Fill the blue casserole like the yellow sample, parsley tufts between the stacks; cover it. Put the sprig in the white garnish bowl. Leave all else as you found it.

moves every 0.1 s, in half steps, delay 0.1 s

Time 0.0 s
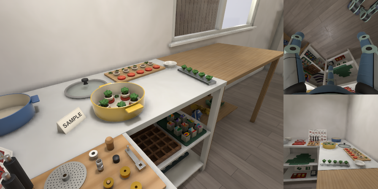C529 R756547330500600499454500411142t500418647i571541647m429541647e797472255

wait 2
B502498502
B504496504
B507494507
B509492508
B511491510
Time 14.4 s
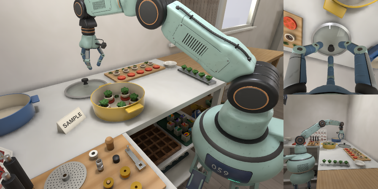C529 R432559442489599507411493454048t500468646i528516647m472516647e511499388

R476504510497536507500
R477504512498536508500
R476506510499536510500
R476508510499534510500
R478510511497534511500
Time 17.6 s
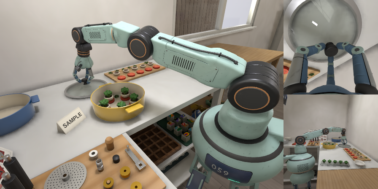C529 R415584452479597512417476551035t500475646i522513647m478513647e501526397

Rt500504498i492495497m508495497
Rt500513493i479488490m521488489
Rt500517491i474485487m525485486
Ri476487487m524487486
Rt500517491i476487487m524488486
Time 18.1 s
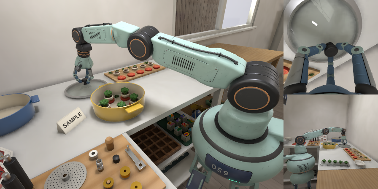C529 R415585452479597512417476551030t500478646i521511646m479511646e501527397

Rt500518491i475488487m525488486
R500498500499500498500i475487486
Rt500519490i474487485m526487485
Rm527487485
R503494498500500500500t500520489i473486484m528487484
R503476498501500502500i472486484m528486483
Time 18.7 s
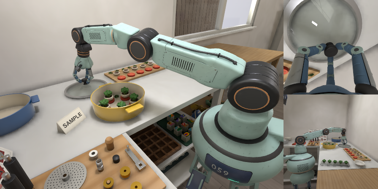C529 R415585452479597512417476551030t500478646i521511646m480511646e501528398

R503452498502500503500t500522488i470485482m530485481
R511424495503500505500t500522488i468483479m532484479
R525402494503500505500i467483479
R546400491499500498500t500520490
R564416486495500491500
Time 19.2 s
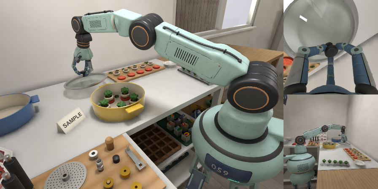C529 R417570452476596514418472550028t500481644i521511646m480511646e504514394

R581448483
R593472480498500497500
R601488478t500518490i467485478m533486478
R606496477
R610498477
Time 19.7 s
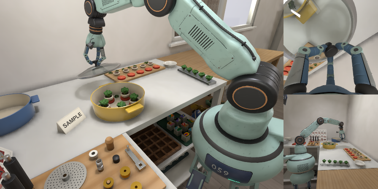C529 R443557447479597512417476551026t500482644i520511646m480510646e523483381

R607496476
R609496475
R609498478i466486478m534487478
R609498478
R606496477
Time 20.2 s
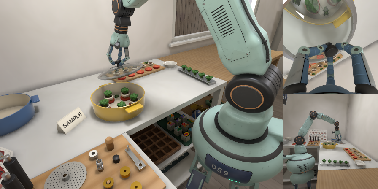C529 R470557441479597512418475551026t500482644i520511646m480510646e538471371

R609496478
R607496476t500517491
R607498476
R606498477
R607500479
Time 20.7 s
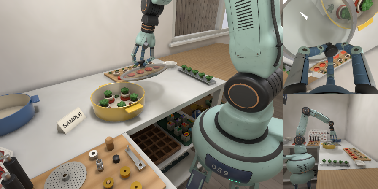C529 R503557434478597512418475551026t500482644i520511646m480510646e556462356

R605506480t500517492i465486477m535487478
R595528482
R579556484
R555580490
R535592495
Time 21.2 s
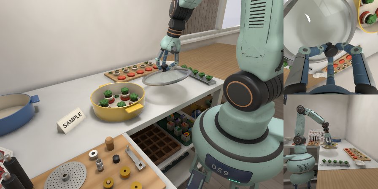C529 R528567429479597512418476551026t500482644i520511646m480511646e562460353

R518578498501500497500
R508558498t500516492i466486478m535488478
R501532497
R500514500
R500506500
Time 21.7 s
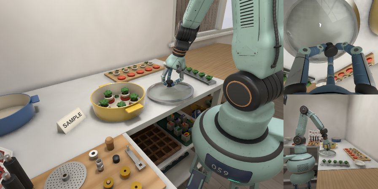C529 R531583429479597512417476551028t500480646i520511645m480511645e559461361

R500504500
hold
Rt500519489i466487479m534489479
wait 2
R498506501498500497500t500512494i479491489m521491489
R498510504497500495500t500502499i496498499m504499499
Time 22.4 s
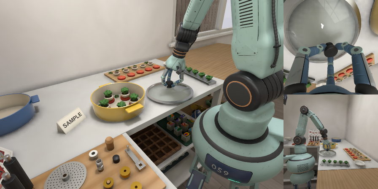C529 R531584429478597512418475551028t500479646i520511645m480511645e559462361

Rt500499500i501501500m499501500
Rt500498500i503503501m497503501
Rt500492500i506505501m494505501
Rt500490500i508506501m492506501
Rt500492500i505504501m494504501
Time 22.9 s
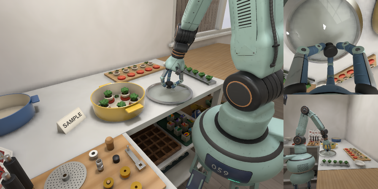C529 R531585429480597511417477551036t500474647i524513646m477512646e558462363

Rt500495500
R500490500t500497500
R500466500
R491442496501502502500t500501500
R474426492500504504500
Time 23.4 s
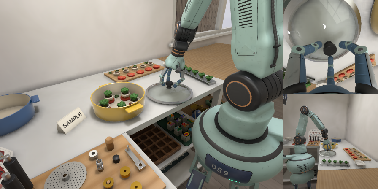C529 R531582429481597511417478551051t500466646i529517647m471516647e559461360

R450432488499504506500
R420460481498506508500
R401488476497508511500
R395498475498508513500
R395500475498508515500
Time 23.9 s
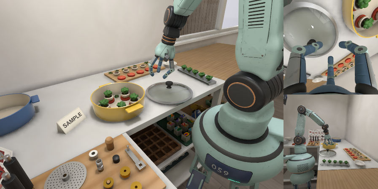C529 R514568425476596512421473556050t500467646i529517647m471516647e560461351

R395502475498510515500
R395502475498510515500
R395502475496510517500
R395502475497510518500
R395502475497510518500
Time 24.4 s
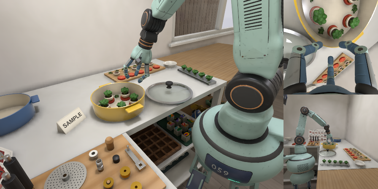C529 R483569417464592513432464564050t500467646i529517647m471516647e551463353

R393502474497510518500
R395502475495510519500
R398500476494510518500
R394500476494510518500
R395502478495510519500
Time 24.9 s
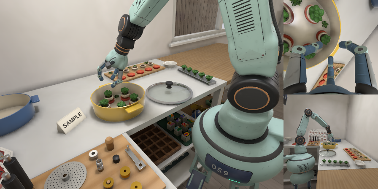C529 R457568411453587514443458571050t500467646i529517647m471516647e542466355

R397502477495512519500
R398502476494510518500
R395502475493510519500
R394502476494510520500
R397502477495510519500
